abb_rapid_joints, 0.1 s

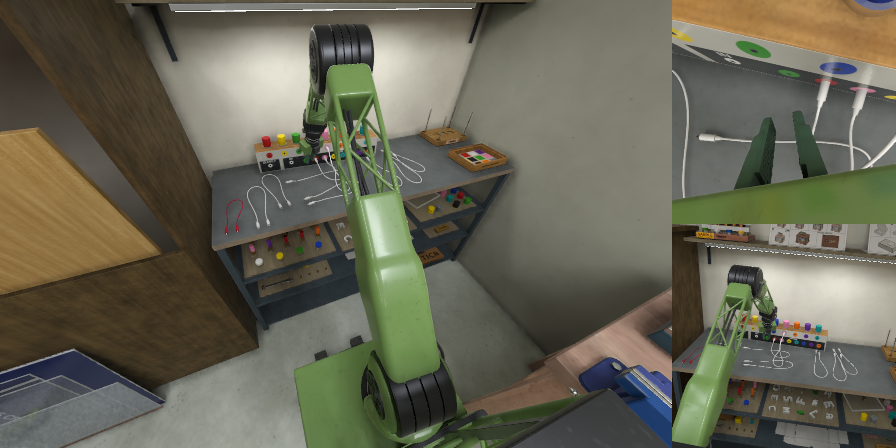R joints 4 46 85 12 31 -38, 1046 -37 64, 34 8 -94, 41 -91 6, 24. Torso joints 584. Base. Camera 17 169 647, 67 -23 -71, -32 -95 0
MoveAbsJ [3.6,45.7,84.7,11.9,30.8,-37.7], vmax, fine, tool0;
g_MoveTo 23.7;
Set_torso [583.7];
Set_base [0.0,0.0,0.0];

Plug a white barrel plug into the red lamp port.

MoveAbsJ [3.5,46.2,83.4,17.2,37.0,-56.0], vmax, fine, tool0;
Set_base [0.1,0.0,0.0];
